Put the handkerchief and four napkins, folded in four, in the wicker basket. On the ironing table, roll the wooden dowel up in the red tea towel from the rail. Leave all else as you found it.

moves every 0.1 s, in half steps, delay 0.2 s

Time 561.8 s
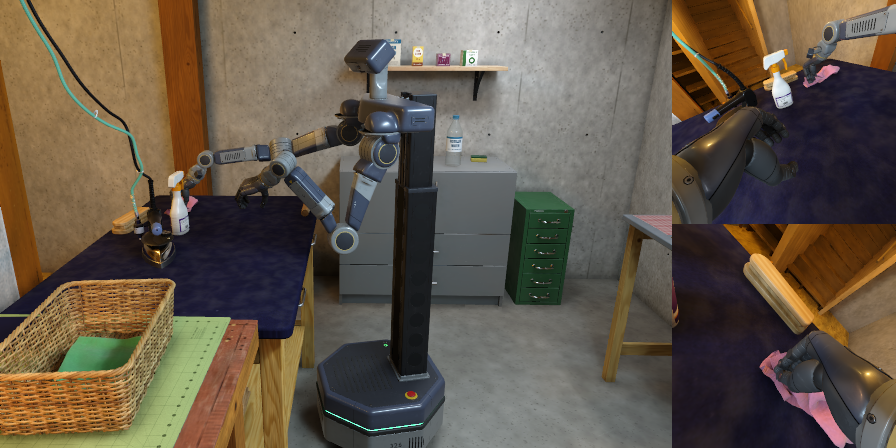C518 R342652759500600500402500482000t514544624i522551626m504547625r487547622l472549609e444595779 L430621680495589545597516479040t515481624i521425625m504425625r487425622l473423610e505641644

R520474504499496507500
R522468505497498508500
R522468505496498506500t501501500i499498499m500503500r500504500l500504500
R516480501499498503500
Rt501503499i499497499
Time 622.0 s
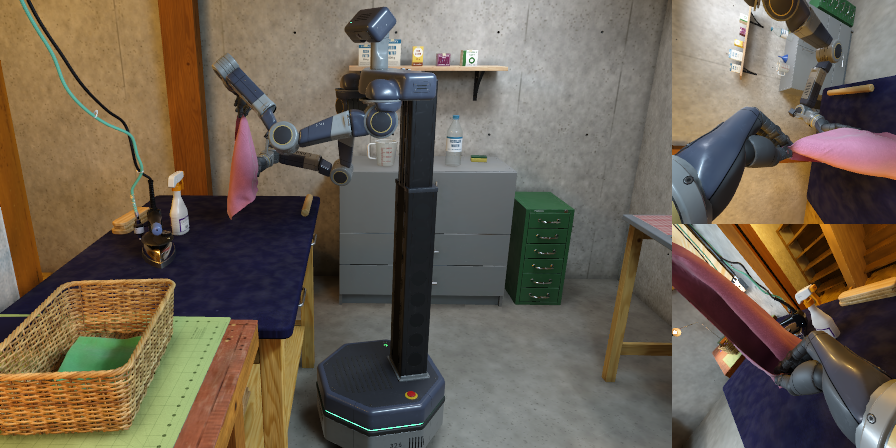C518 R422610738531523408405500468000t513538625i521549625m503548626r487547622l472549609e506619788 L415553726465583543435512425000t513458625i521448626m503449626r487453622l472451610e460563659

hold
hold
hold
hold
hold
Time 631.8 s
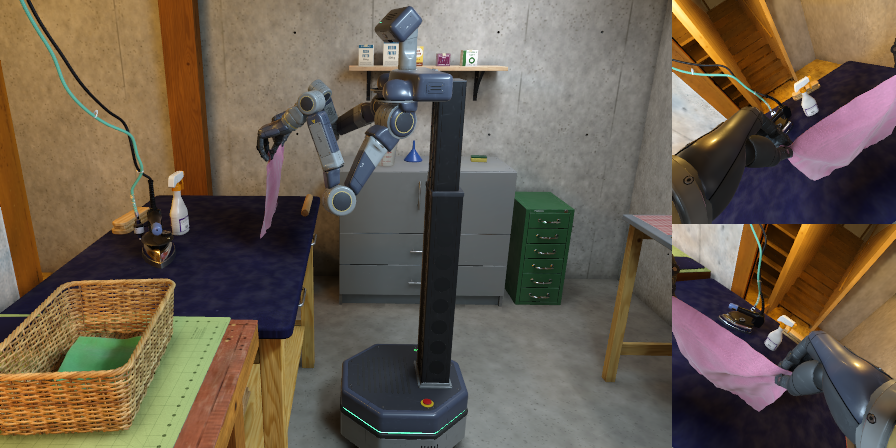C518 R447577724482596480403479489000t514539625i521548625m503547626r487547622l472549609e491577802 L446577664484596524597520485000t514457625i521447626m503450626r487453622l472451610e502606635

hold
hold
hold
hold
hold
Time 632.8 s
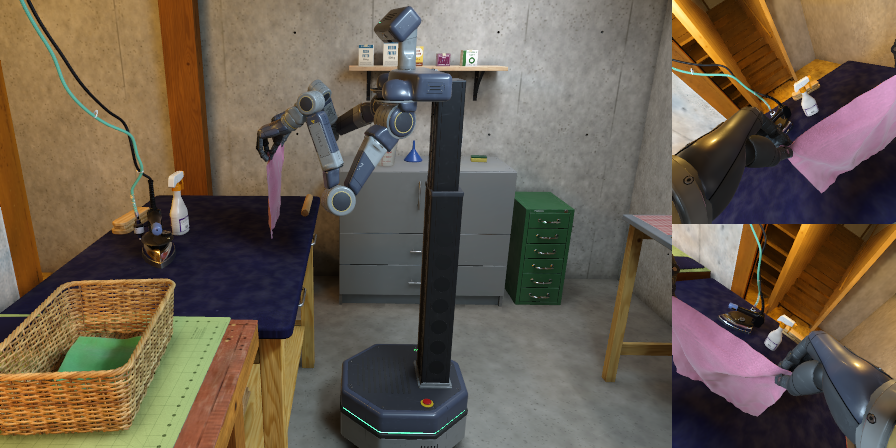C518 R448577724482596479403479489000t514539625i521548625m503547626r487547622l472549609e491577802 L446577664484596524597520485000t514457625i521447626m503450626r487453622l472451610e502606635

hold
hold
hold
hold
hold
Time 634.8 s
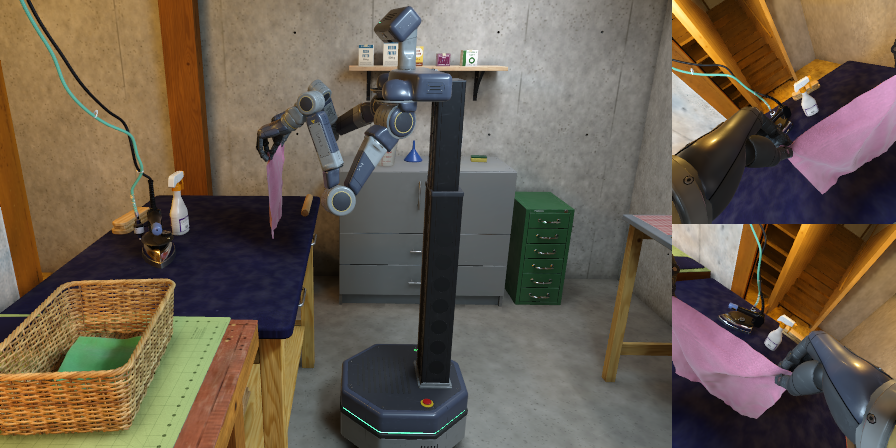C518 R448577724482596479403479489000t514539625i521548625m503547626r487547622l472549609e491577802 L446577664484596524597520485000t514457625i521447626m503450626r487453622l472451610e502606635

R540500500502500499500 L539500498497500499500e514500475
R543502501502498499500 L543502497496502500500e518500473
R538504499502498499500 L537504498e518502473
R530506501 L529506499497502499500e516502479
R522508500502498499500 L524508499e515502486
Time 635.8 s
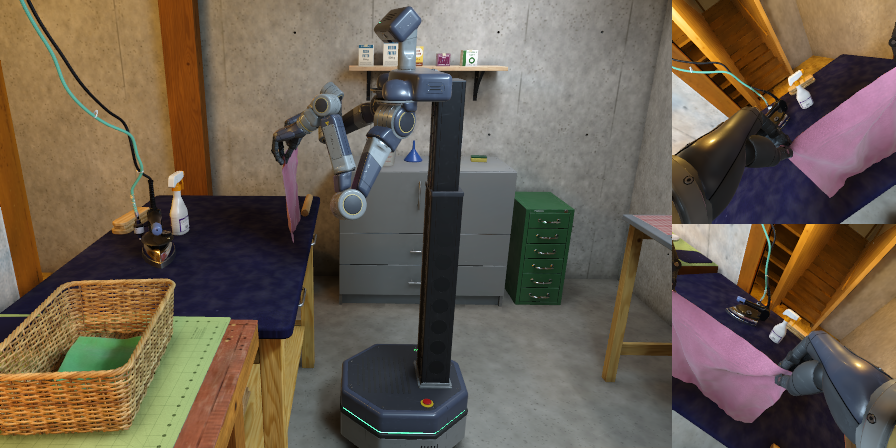C518 R460581724483597482403481487000t513539625i521548625m503547626r487547622l472549609e493579803 L458581664485597520596519481000t514457625i521447626m503450626r487453622l472451610e510607626

R504512500502500499500 L504514500497500499500e517506494
R503514501502500499500 L503514501497500499500
R500516500502498499500 L500516500497502499500
R489518501500498496500 L489518501498502496500
R477520503501500493500 L477520503498500492500
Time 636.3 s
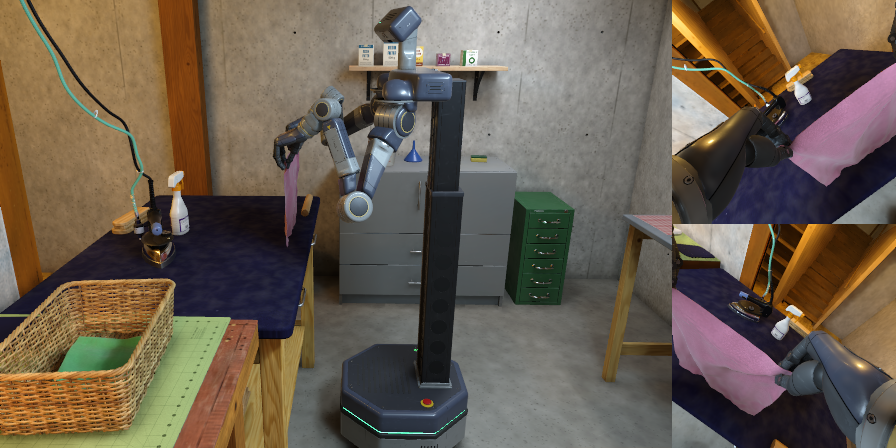C518 R461585724485597483403483485000t513539625i521548625m503547626r487547622l472549609e495582803 L459585663486597518596517480000t514457625i521447626m503450626r487453622l472451610e514610625

R463526502500500491500 L463526502500500491500
R454530502500500491500 L456528502500500491500
R454530502 L455528500
R460528500501500497500e503504501 L458528501499500498500
R461528502501500497500 L461530502499500498500
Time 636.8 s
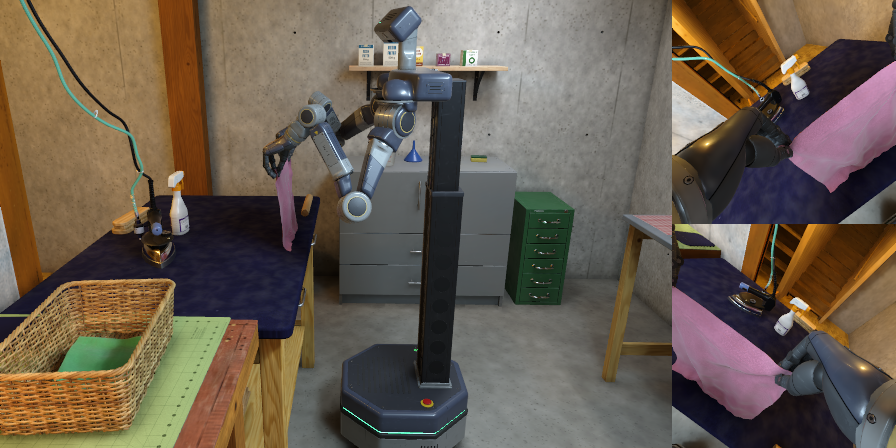C518 R450593724493598483402490485000t513539625i521548625m503547626r487547622l472549609e497585803 L448593664494598517597510479000t514457625i521447626m503450626r487453622l472451610e513610626

R459528502501500497500 L461530502499498498500
R459530502 L459530502499500498500
R459530502 L459530502499500498500
R458532501501500497500 L459530502499500498500
R458532501 L456532502497500499500
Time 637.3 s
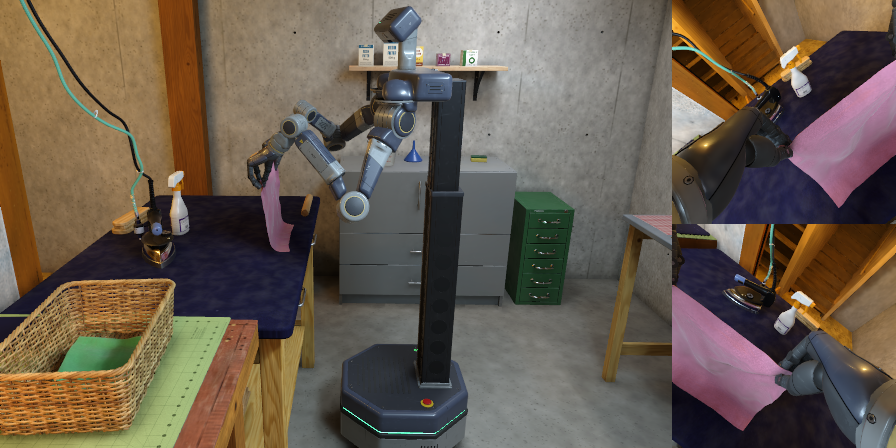C518 R439601725495599484401493485000t513539625i521548625m503547626r487547622l472549609e497586802 L438601664496599517598507479000t514457625i521447626m503450626r487453622l472451610e512610628

R456532502501502497500e491498491 L456534502497500499500
R456534502e491496491 L456534502499498498500
R456534502500500500500 L456534502499498498500
R454536502501500497500 L456534502499500498500
R453536501 L454536502499500498500
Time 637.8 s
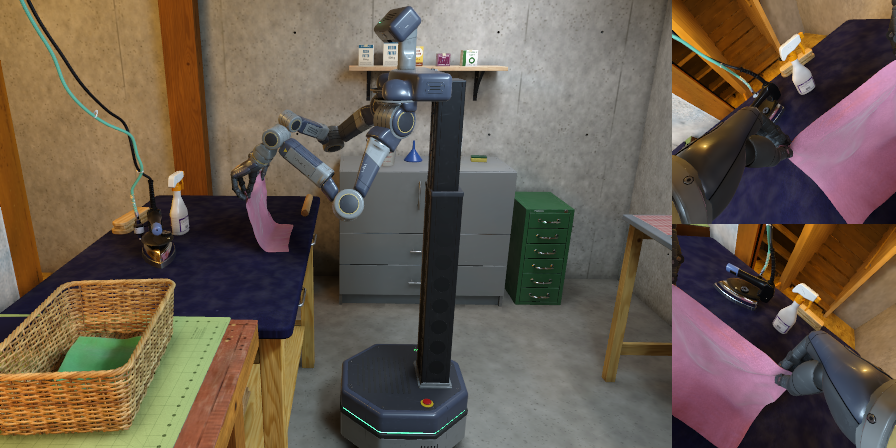C518 R425612725498599485401496485000t513539625i521548625m503548626r487547622l472549609e495587799 L423612664499599515598504480000t514457625i521447626m503450626r487453622l472451610e508608629

R452536502 L452536502499500498500
R452538502501500497500 L452538502499500498500
R453538503 L452538502
R452538502 L452538502499500498500
R454536502502500499500e480490474 L454536502
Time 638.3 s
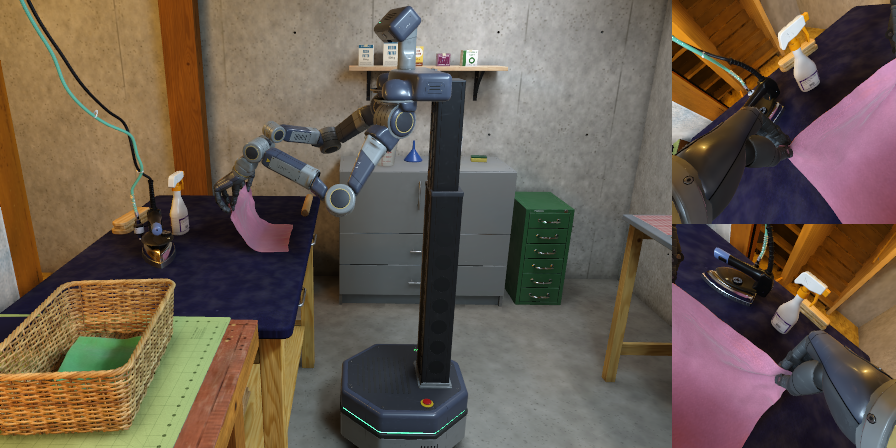C518 R411623726501599486401499485000t513539625i521548625m503548626r487547622l472549609e491587793 L409623665502599514598501479000t514457625i521447626m503450626r487453622l472451610e502605631

R474522502e485490483 L474522502
Re495496494 L494506501
hold
hold
R503498501
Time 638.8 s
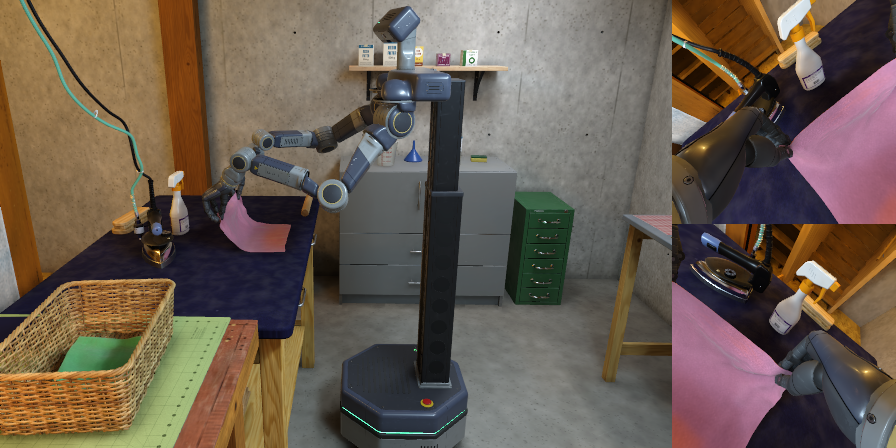C518 R405628726502599487401500485000t513539625i521548625m503548626r487547622l472549609e489585789 L403628665503599514598500479000t514457625i521447626m503450626r487453622l472451610e498602633

hold
R500498500
R500498500
hold
hold
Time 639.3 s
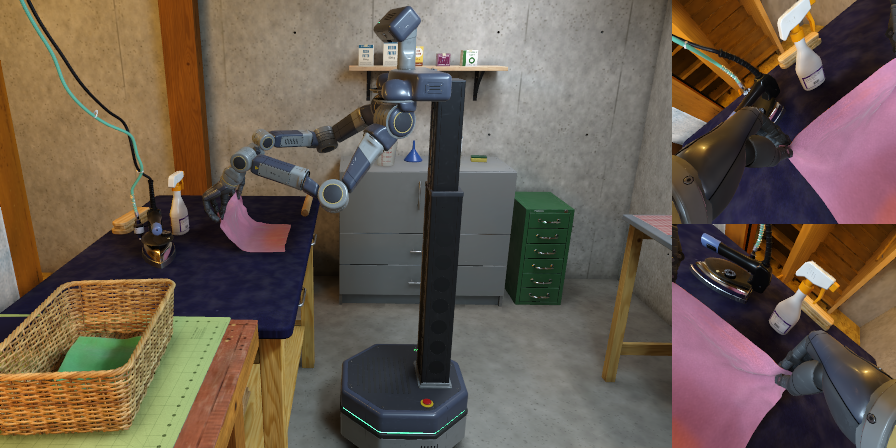C518 R404628726502599487401500485000t513539625i521548625m503548626r487547622l472549609e489585789 L403628665503599514598500479000t514457625i521447626m503450626r487453622l472451610e498602633

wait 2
R521500501500500504500 L527500500500500504500
R540500500500500509500 L551500499498500510500
R552500501499500512500 L561500501499500512500
R552502501500500513500 L561502501502500513500
R549506500500500513500e535528521 L556506501501500511500
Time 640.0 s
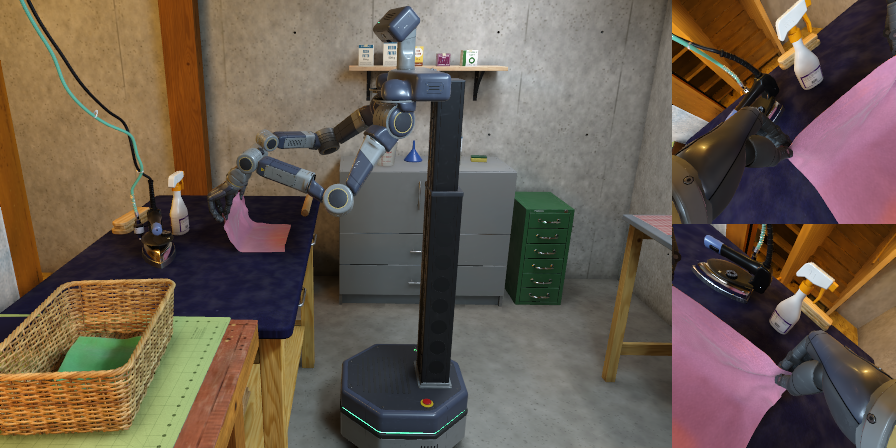C518 R409628726497599487401495485000t513539625i521548625m503548626r487547622l472549609e494590793 L409628665498599513598505479000t514457625i521447626m503450626r487453622l472451610e508609633

R547508499501500511500 L554508500499500512500
R549512500502500513500 L554510500500500513500
R554516500501500515500 L554514500501500515500
R556520501502500517500 L556520501499500516500
R556524501503500516500 L556526501499500516500
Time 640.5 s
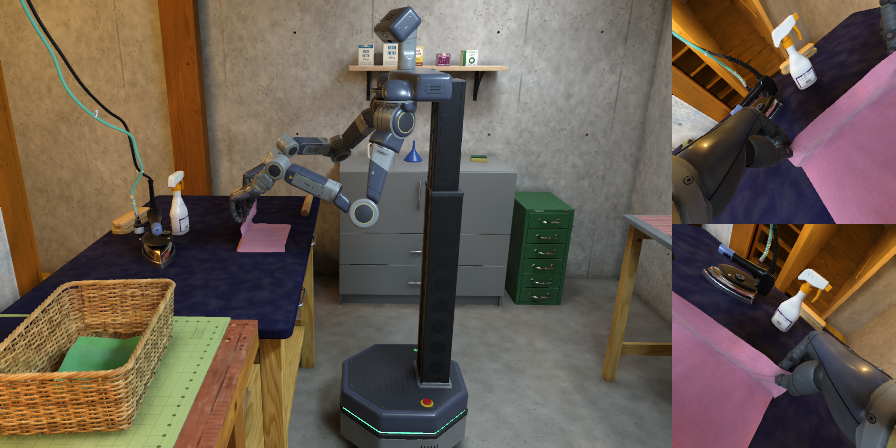C518 R421630726486598487402484485000t513539625i521548625m503547626r487547622l472549609e503598797 L423630665486598514597516480000t514457625i521447626m503450626r487453622l472451610e523618637

R553528499502500517500e566540499 L552528501499500516500
R547530499502500517500e569536495 L547530499499500516500
R542530499503500514500e568532489 L542530499498500514500
R539530498502502513500e564528486 L538530499497498513500
R535532498504502512500e561524488 L536532500497498513500
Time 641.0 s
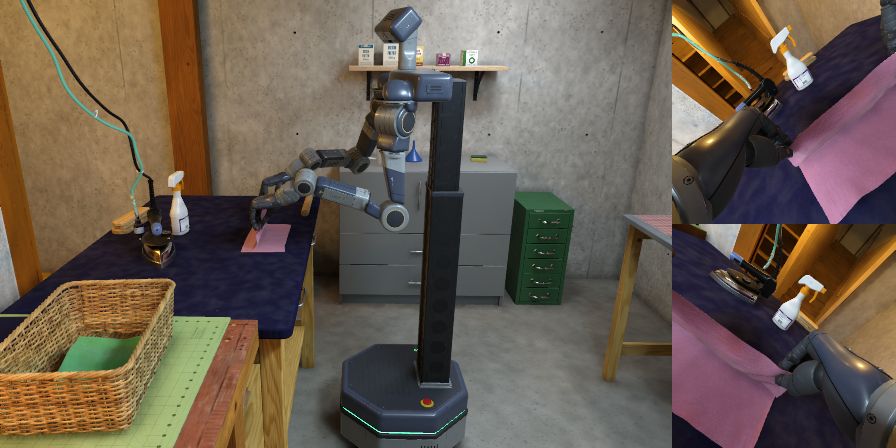C518 R436638726468594489407467485000t513539625i521548625m503547626r487547622l472549609e527612797 L438638665469594513592533480000t514457625i521447626m503450626r487453622l472451610e551624659

R533534499504500512500 L535534498497500513500
R533536499502500513500 L532536498499500512500
R530536498502502513500 L530538501499500512500
R526538498504502512500 L527538500497500513500
R521536498504500512500 L523536497497500513500e526486525
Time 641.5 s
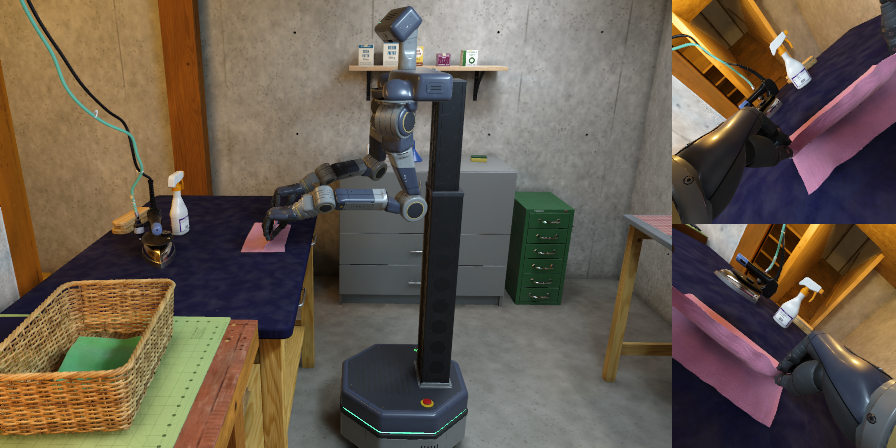C518 R445647726457590491411456486000t513539625i521548625m503547626r487547622l472549609e542616794 L446647665458590511588543480000t514458625i521447626m504450626r487453622l472451610e565619674

R514522497 L513524500499500507500
R506506499
hold
L502498499
hold
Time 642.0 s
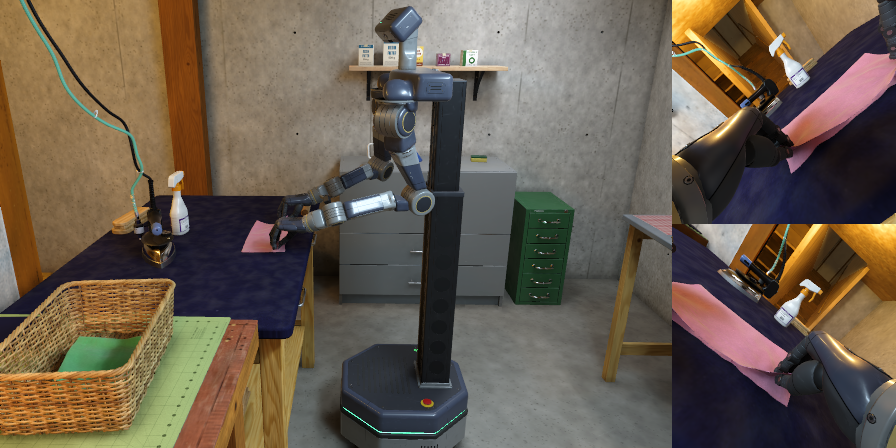C518 R448653725451587493414451485000t513539625i521548625m503547626r487547622l472549609e545616795 L450653665452587510585549480000t514458625i521447626m504450626r487453622l472451610e568617677

hold
R504500500
R509500500
R509498500 L504498500
R509498500
hold
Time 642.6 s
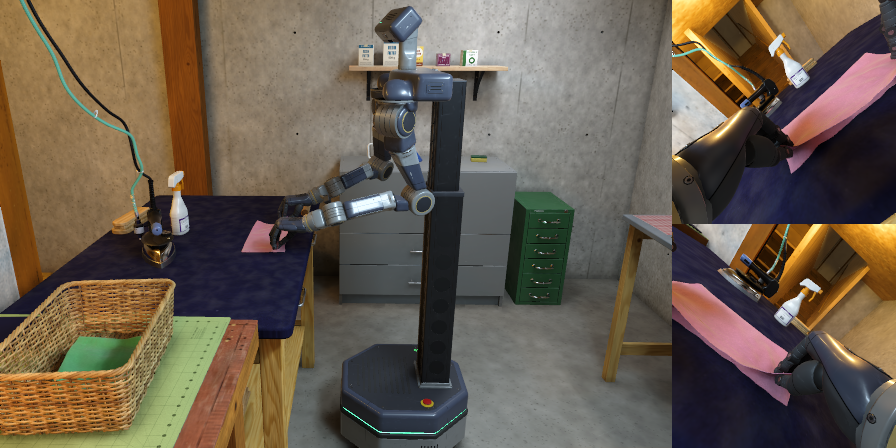C518 R449653725451587493414451485000t513539625i521548625m503547626r487547622l472549609e545616795 L450653665452587510585549480000t514458625i521447626m504450626r487453622l472451610e568617677

L504500498
hold
hold
hold
hold
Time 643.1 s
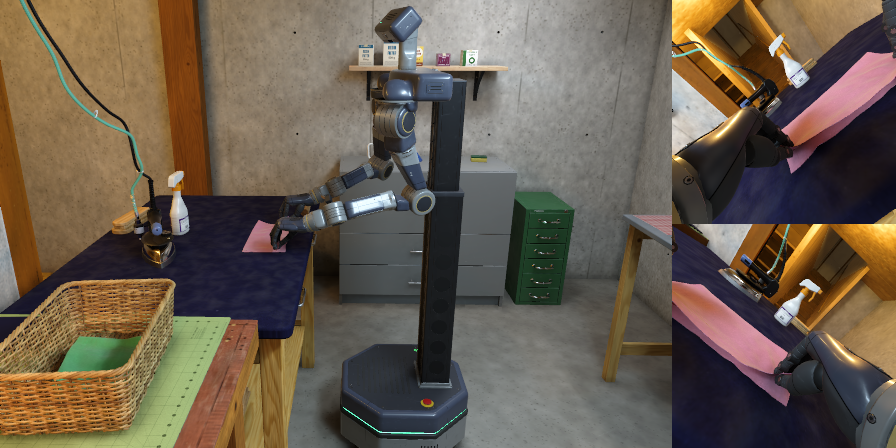C518 R450653725452587493414451485000t513539625i521548625m503547626r487547622l472549609e546616796 L450653665452587510585549480000t514458625i521447626m504450626r487453622l472451610e569617677

R504500498
L501500497
hold
R502498499
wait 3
Rt503516494i499493497m501497498r500501500l500502500 Lt502485495i499510496m501502498r500498500l500499500
Rt502506497i500503500m501506499r500508500l498508501 Lt501497498i499501499m500495499r499491501l498492501
Rt502494499i500514501m500515500r499518502l499515501 Lt501510499i500491500m500487500r499482502l499485500
Rt502490499i500518501m501515500r500513500l500514500 Lt500515499i499488499m500486500r500487500l500484500
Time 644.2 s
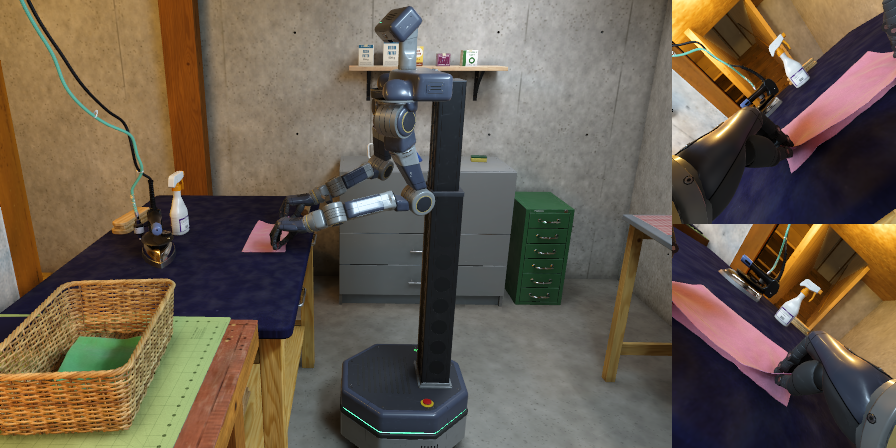C518 R450653725452587493414451485000t513538625i521548625m503548625r487548622l473550609e546616796 L450653665452587510585549480000t515457625i522447626m504449625r487452622l472450610e568617677

Rt502488500i500519500m500513500r501509499l501510499 Lt501516499i500487498m500489500r501491499
Rt500493500i500509499m500506500r501505499l501506499 Lt500509500i500493499r501495499l501494499
Lt500503500i500498500m500499500
Ri500498500 Lr500498500
R507498501i500499500l500501500 L504498500499500498500t500501501m500500501
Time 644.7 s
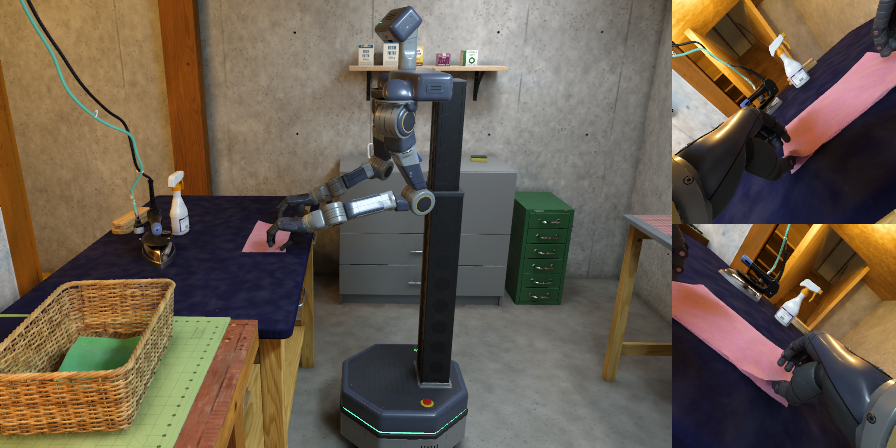C518 R450653725452587493414451485023t515528624i521567625m504565625r488565622l472567609e546616796 L450653665452587510585549480023t515472624i521434625m504434625r488435622l472433609e568617677

R513498500501498497500l500501500 L510498497499502494500
R522498500502496495500i500501500m500501500r500501500l500501500 L518498496498504492500t500502501i500499500m500499500r500499500l500499500
R530496501501498493500i500501500 L523498493497504490500
R532494502502498495500t500499500l500501500 L525496492497504490500t500502500
R530494503502496495500 L523494493497504490500r500499500
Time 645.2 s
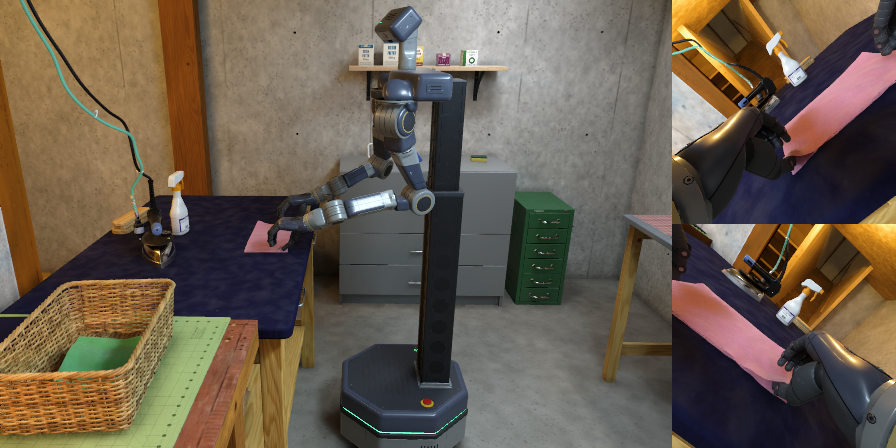C518 R454653725454589493413454483023t515528624i521566625m504566625r488567622l472568609e545614799 L453653664457590510587545478023t515472625i521434625m504434625r488434622l472432609e569617678

R522492505503498492500t500497500i500503500m500503500r500503500l500503500 L519490493496506488500t500503499i500497500m500497500r500497500l500497500
R513484505506498490500 L511486490492506488500t500502500
R507474505509496491500t500495500i500505500m500505500r500505500l500505500 L506476490490506489500t500504500i500495500m500495500r500495500l500495500
R507466505509494491500 L505464491490508489500i500497500
R506456508510496488500t500495500i500505500m500505500r500505500l500505500 L504454489490508489500t500505500i500496500m500495500r500495500l500495500
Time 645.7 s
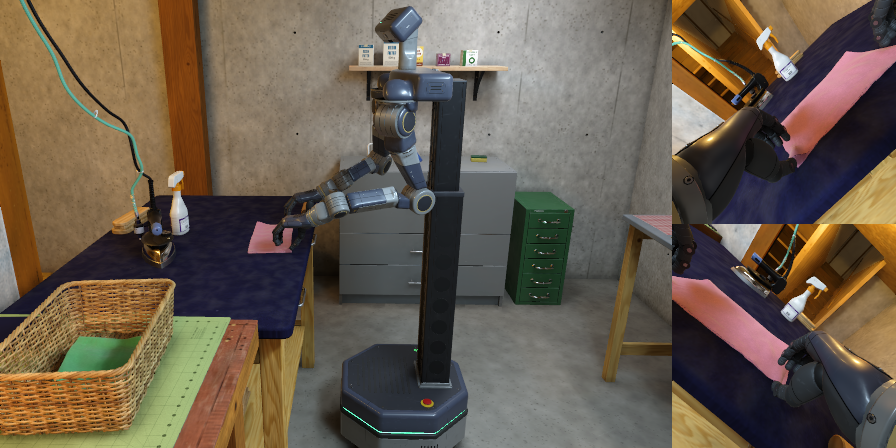C518 R460650727461592495410461480029t515525624i521569625m504569625r488570622l472571609e543611803 L458651662467594507590534471030t515476624i521431625m504431625r488431622l472429609e567618677

R505450511510496488500 L504448489490508489500i500497500
R505460506507496492500e490500498 L505458491491506491500
R504480503 L503480496
hold
hold
